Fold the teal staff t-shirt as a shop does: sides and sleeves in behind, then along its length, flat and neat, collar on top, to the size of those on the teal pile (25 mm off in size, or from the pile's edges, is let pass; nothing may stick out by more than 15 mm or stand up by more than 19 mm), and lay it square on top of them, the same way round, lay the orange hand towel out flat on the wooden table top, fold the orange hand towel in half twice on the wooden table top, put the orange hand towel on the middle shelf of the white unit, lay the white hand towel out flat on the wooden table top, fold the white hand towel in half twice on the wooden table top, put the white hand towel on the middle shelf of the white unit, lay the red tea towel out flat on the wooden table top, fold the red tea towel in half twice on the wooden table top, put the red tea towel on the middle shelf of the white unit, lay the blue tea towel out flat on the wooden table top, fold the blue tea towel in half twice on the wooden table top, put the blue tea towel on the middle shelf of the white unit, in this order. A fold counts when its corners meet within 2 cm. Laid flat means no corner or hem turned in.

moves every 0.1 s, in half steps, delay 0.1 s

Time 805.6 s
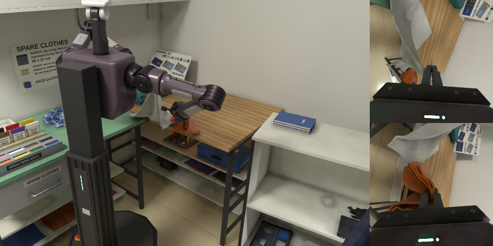C525 R507682661515553584509415552010e536612545 L461647682554565553531426559004e372570688

R493470507496504501500 L496448522500504497500
R491474508496504501500 L496452525500504497500
R490478506496504501500 L496456525500504497500
R493482507496504501500 L496462525500504497500
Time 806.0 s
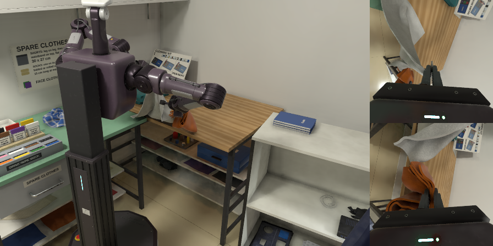C525 R505676663517555582512417554010e536611545 L460637688556565551532426559004e360569688

R493488507493504501500 L497466527500506497500
R492492509493506501500 L498468528500506497500
R494494511494506502500 L497470530499506499500
R496496517494506502500 L497472532497506497500
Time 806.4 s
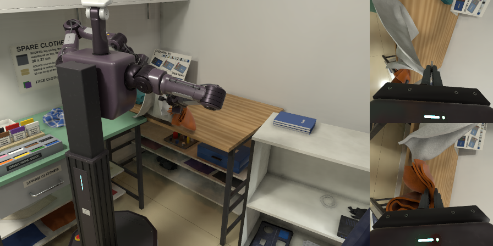C525 R505674666520559578515419557010e536614548 L460630696560565548534426558004e351571687

R500498521493506501500 L499472535499508496500
R501496526493506501500 L499474538499508496500
R504496531494506502500 L500476543499508496500
R506498534494506502500 L502476544499508496500
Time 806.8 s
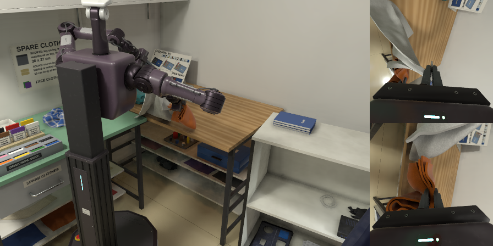C525 R506674672523562575519422560010e537622554 L461624705564564543535426557004e344574687

R509498537494506502500 L504476547499506496500
R510498542493506501500 L506478549499506496500
R513498548493506501500 L505480551499508496500
R514498552494506502500 L505482554499508496500
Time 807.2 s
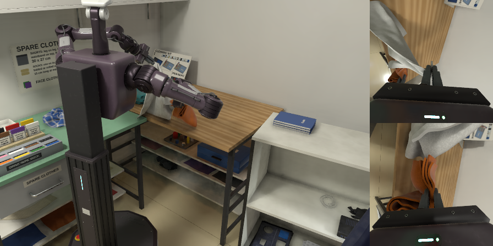C525 R509674683525566571522425562010e535632566 L462620716568562539536426556004e341577687

R514498552494506502500 L505484557499508496500
R515498553493506501500 L506484558499508496500e508502503
R517498555493506501500 L508486560499506496500
R517498555494506502500e485512567 L509490559499506496500
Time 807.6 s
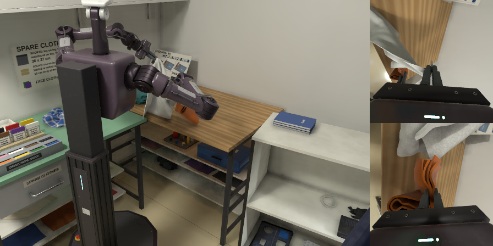C525 R512674694527569567525428564010e532638580 L464618728571561534537426556004e341578688

R513498545494506502500 L507496547500506497500
R509496532 L504498534500504497500
R503498513 L500496516
R500496500
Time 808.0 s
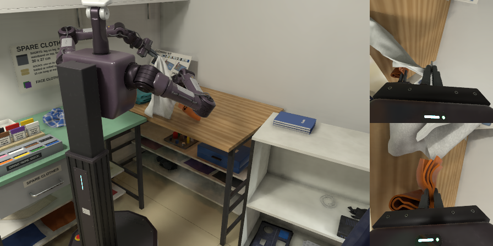C525 R514674702528571565528429565010e530639588 L466617737573560532538425555004e343580689

hold
hold
hold
hold
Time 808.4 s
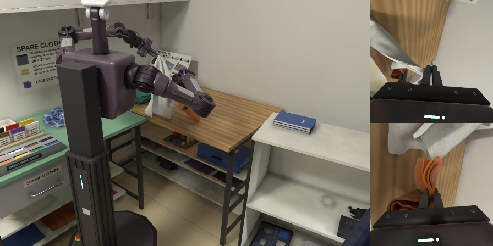C525 R514673701528571565528429565010e530639588 L466617736573560532537425555004e343580689

R499500499
hold
hold
hold
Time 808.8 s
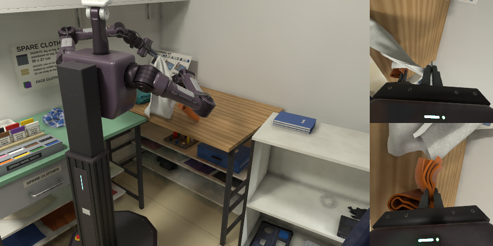C525 R514673701528571565528429565010e530639588 L466617736573560532538425555004e343580689

R499498499
hold
hold
hold
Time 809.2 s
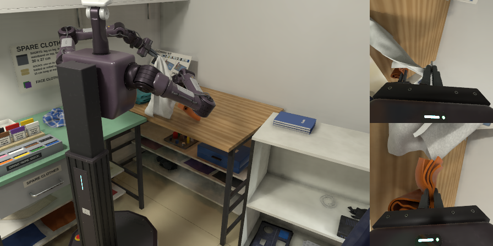C525 R514673701528571565528429565010e530639588 L466617736573560532538425555004e343580689

hold
hold
hold
hold
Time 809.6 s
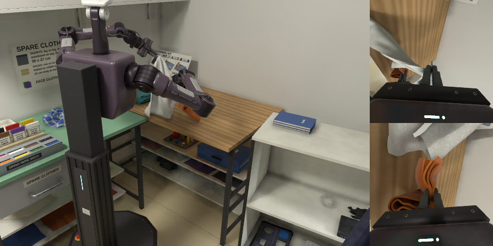C525 R514673701528571565528429565010e530639588 L466617736573560532538425555004e343580689

hold
hold
hold
hold
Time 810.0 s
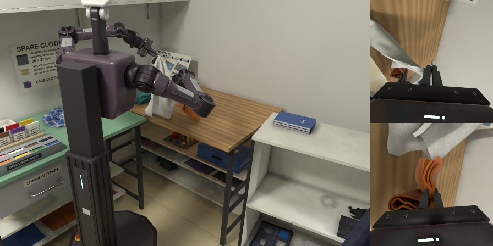C525 R514673701528571565528429565010e530639588 L466617736573560532538425555004e343580689

hold
hold
hold
hold
